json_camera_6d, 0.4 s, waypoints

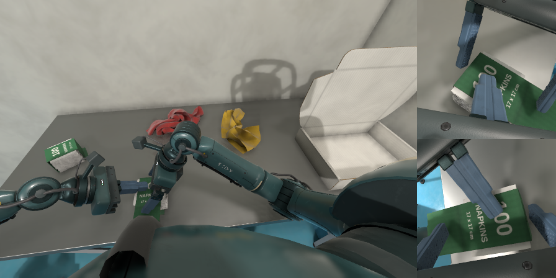R -164 142 478, -55 70 46, -12 -61 78, 110. L -187 135 481, 70 14 70, 48 63 -61, 0. Base. Camera 1315, 0 -69 -72
{"right": {"position": [-0.164, 0.142, 0.478], "rotation": [-0.828, -0.373, -0.419, -0.119, -0.613, 0.781], "gripper": 0.110}, "left": {"position": [-0.187, 0.135, 0.481], "rotation": [0.520, -0.767, -0.376, 0.483, 0.627, -0.611], "gripper": 0.000}, "base": [0.000, 0.000, 0.000]}

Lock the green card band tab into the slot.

{"right": {"position": [-0.164, 0.157, 0.487], "rotation": [-0.818, -0.325, -0.474, -0.125, -0.705, 0.698], "gripper": 0.110}, "left": {"position": [-0.187, 0.136, 0.482], "rotation": [0.524, -0.767, -0.372, 0.483, 0.627, -0.611], "gripper": 0.000}, "base": [-0.001, 0.000, 0.000]}
